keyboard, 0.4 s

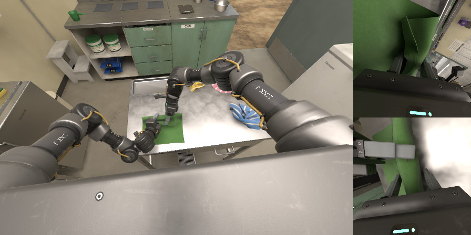R -63 665 365, -28 86 -42, -11 41 91, 59. L -114 656 368, 17 45 87, -5 -88 47, 43. Base. Head -7 60. Camera 1536, 0 87 50, 100 0 0

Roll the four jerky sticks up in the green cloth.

R> f1 x3 L> x3
